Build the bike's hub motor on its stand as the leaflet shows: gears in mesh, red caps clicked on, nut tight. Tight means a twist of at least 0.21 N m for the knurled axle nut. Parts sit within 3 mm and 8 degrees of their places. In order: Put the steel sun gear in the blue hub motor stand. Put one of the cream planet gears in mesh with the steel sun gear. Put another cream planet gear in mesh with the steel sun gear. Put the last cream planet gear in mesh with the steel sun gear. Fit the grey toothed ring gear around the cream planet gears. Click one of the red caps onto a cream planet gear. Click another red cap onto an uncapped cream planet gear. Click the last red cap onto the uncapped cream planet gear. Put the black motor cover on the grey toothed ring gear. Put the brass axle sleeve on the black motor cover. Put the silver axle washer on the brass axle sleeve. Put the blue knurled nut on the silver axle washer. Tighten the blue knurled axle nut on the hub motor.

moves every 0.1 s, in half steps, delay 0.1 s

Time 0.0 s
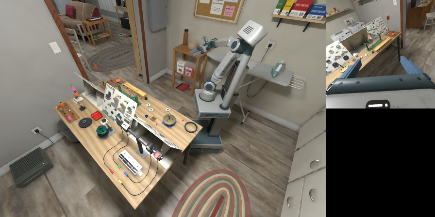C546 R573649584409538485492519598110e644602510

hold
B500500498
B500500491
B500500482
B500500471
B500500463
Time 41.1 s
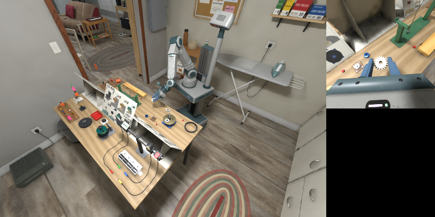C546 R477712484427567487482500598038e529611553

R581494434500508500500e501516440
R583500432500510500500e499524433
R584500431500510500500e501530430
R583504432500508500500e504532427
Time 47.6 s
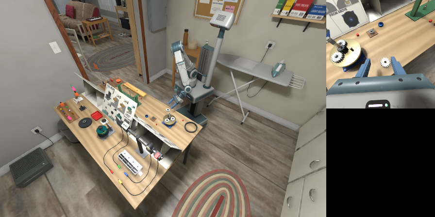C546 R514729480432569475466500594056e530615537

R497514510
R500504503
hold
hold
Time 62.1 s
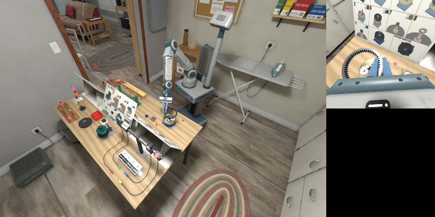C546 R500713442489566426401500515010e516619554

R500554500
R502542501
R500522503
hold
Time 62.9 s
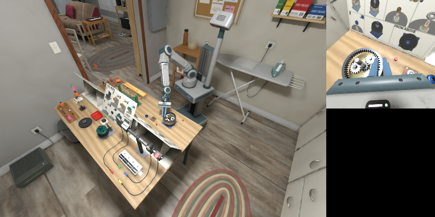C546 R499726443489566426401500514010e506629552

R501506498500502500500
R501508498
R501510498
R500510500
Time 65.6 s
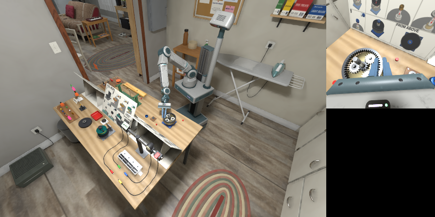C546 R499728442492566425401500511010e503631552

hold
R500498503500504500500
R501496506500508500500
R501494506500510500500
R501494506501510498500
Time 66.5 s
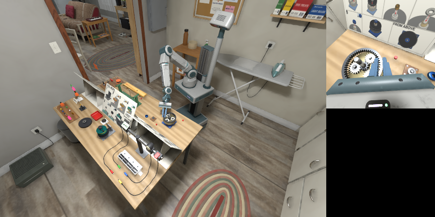C546 R499728443486567427402500518010e506628550

R500504500
R498506499
R498508499
R499508502
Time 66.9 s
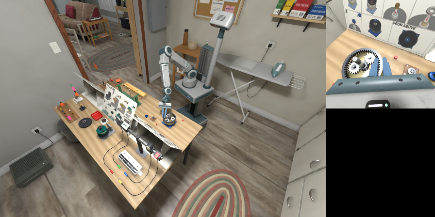C546 R499729443486567427402500518010e506629550

R499512502
R500498500
hold
R502492501
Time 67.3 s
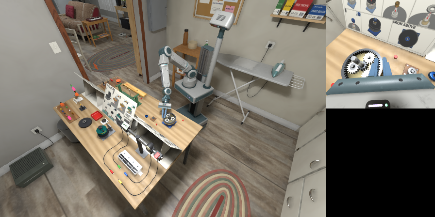C546 R499729443486567427402500518010e505630550

hold
hold
hold
R501496498498494499500
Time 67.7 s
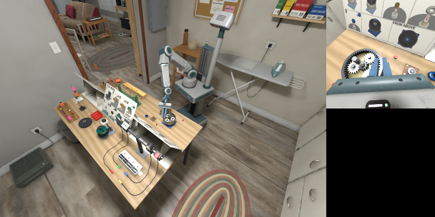C546 R499729443486567427402500518010e505629550

R501494496497488500500
R501492496497486500500
R502492494500488500500
R502494497500492500500
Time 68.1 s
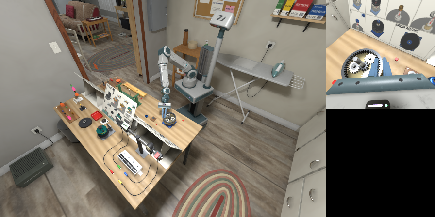C546 R499728442491566425401499512010e503631552

hold
hold
hold
R500500500
R500504500
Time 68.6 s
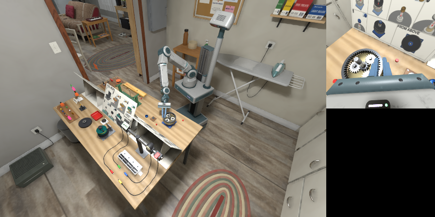C546 R499728442493566425400499508010e503631552

R500506500
R500510500
R500514500
R500498500500500500500
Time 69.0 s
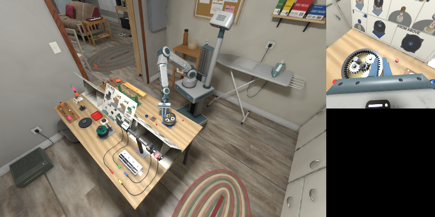C546 R499728442494565424400499508010e502633553

hold
hold
R501498498501500498500
R500498500
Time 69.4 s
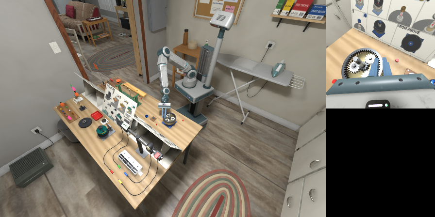C546 R499728442493565424400499508010e502633553

hold
hold
R500498503500504500500
R499496504501508498500
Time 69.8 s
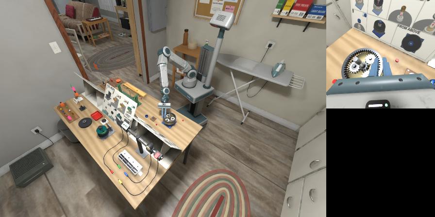C546 R499728441494566425400499508010e503632552

R499496507501510498500
R498496509501510498500
hold
hold
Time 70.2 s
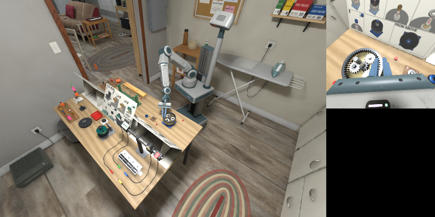C546 R499728443489566426401500515010e505630551

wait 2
R500498500
R498500499498498499500
R500502500
R500504500
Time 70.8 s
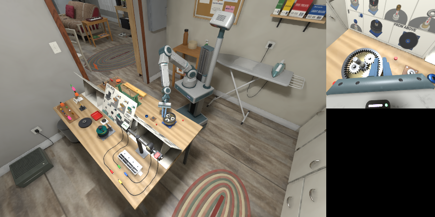C546 R499728443489566426401500515010e505630551

R500506500500500500500
R500508500
R500510500
R502510501
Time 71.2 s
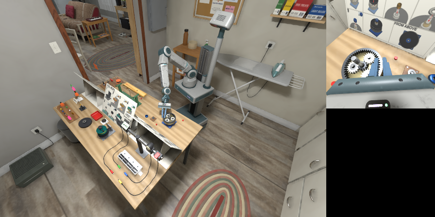C546 R499729443489566426401500514010e504631551

R500510500
R500508500
R499506502
hold
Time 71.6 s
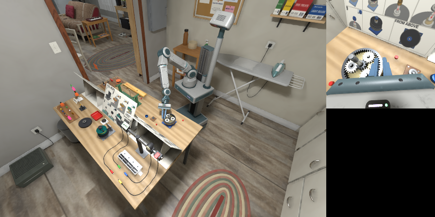C546 R499732442489566426401500514010e502633551

R500502503
hold
R500498500500500500500
hold
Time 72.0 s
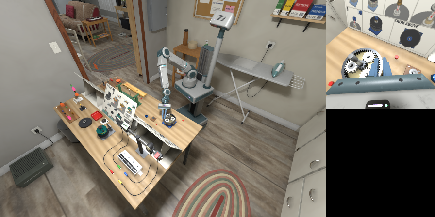C546 R499732442489566425401500514010e501634551

hold
hold
R500500500500500500514
R500500500500500500508
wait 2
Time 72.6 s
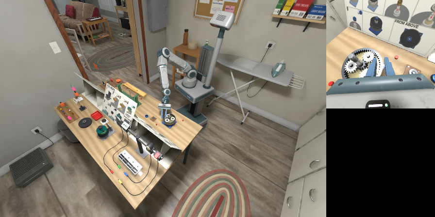C546 R499732443489565425401500514018e501634551

hold
R501488508
R502474517502500501512
R485474516502494501500
R459488507500484500500
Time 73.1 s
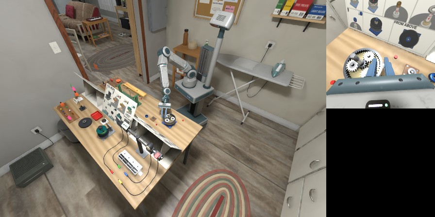C546 R499729444489566426401499514030e503631553

R438512492498474499500
R432528483496468499500
R443532482496470499500
R459526488497478500500
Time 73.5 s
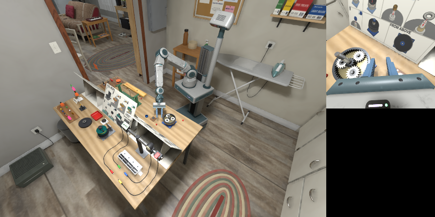C546 R488731443502565424400500497030e496640558

R478514496500488500500
R491504498500496500500
R498500499
hold
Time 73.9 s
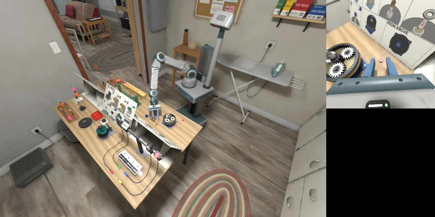C546 R482734442510565424401500486030e491648558

hold
hold
R503512490
R503524480498500499500
R504532475
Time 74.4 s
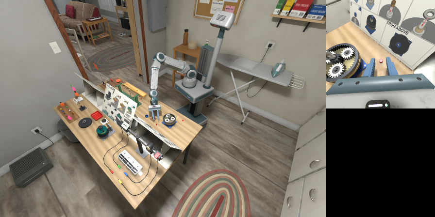C546 R482734441510564424401500487030e490648557

R503532480
R502528484499500502500
R502524491
R501512496
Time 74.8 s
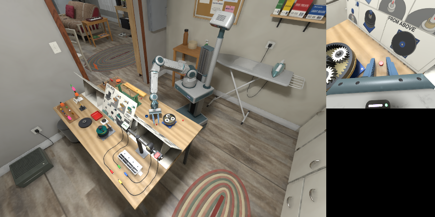C546 R483742436511564424401500486030e488655553

hold
R500500500
R499500502500500500470
hold
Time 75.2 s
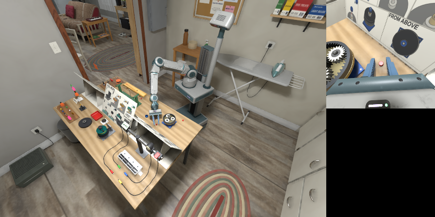C546 R483744436510564424401500486030e488656552

hold
hold
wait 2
R500482500
R502460501
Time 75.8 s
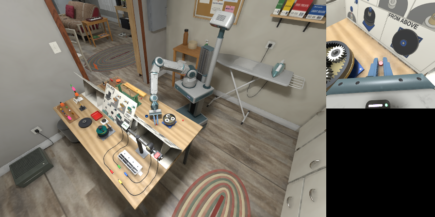C546 R483743436511564424401500486013e488656552

R506438505500502500500
R514426511500504500500
R530424523500508500500
R546430536500512500500
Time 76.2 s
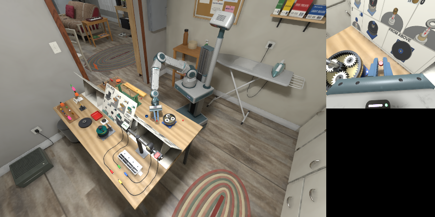C546 R485730437508564423401500489013e492646554

R563452549500512500500
R573478556501512498500
R576498559501512498500
R571506555500512500500e518474532
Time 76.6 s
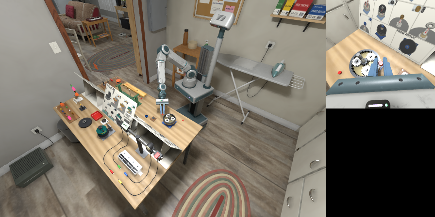C546 R499721448501564423400500499013e500632563

R554508544500510500500
R538508529500506500500
R519506515
hold
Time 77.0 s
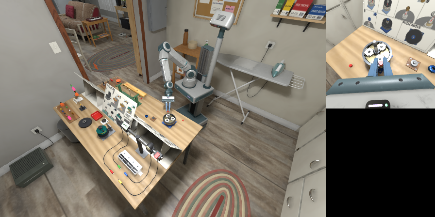C546 R509722456496563423400500505013e503628568

R500500500
hold
R500500497
R499502479
R498504460
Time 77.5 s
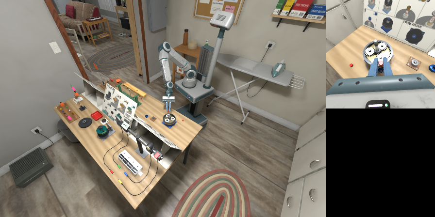C546 R510723456496564423400500505013e503628568

R498512463
R500516477
R499512492500502500500
hold
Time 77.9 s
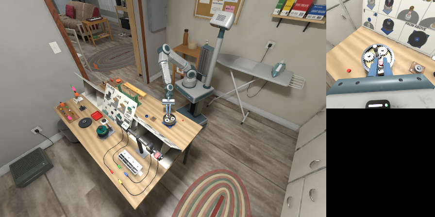C546 R510725450496564423400500505013e502630561

hold
hold
hold
R500504500
R501508498500498500500
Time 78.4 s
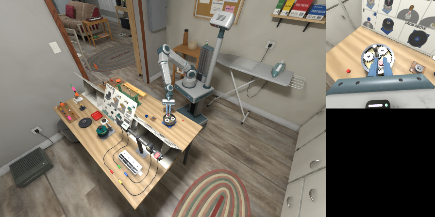C546 R509726449496564423400500505013e502631561

R501510498
R500510497
R501512496
R500500500
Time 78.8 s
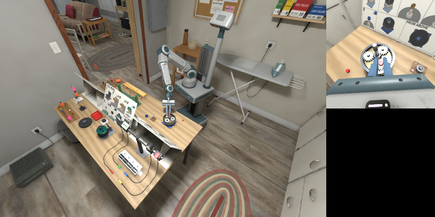C546 R510727449496564423400500504013e500633560

hold
hold
hold
hold
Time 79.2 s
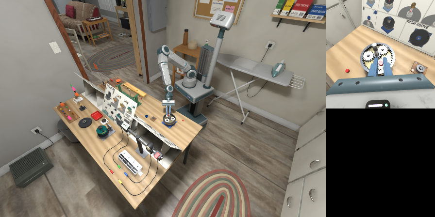C546 R510728449496564423400500504013e501632560

hold
R500500500
R500502500
hold
R500498500
hold
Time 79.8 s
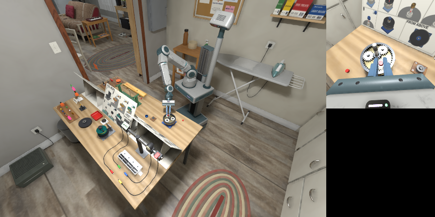C546 R510728449496564423400500504013e500633560

hold
hold
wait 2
R500498500500500500514
R500498500500500500506
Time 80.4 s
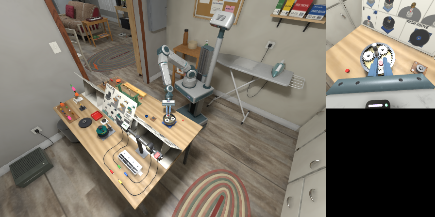C546 R510728449496564423400500504013e501632560

hold
hold
R501492506
R502478514
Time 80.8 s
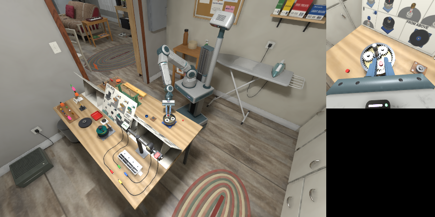C546 R510727449496564423400500504019e501632560

R515468519500504500511
R535468520501508498500
R559484512501516498500
R579506503503524500500
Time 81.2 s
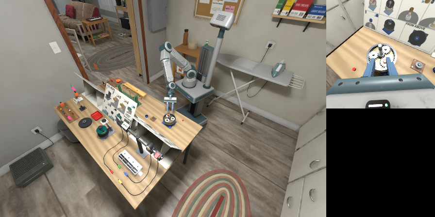C546 R514721453493564424400500509030e506626563

R589522496504528498500
R590528494504530498500
R584534496506530499500
R580540498506530499500
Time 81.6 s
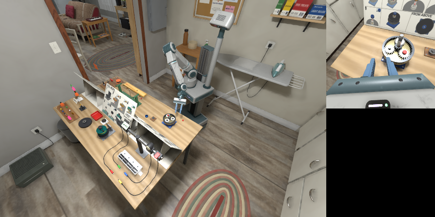C546 R533726452478566428404501529030e514622548

R564540499504526498500
R546536500504518498500
R524524501503510500500
R510510500
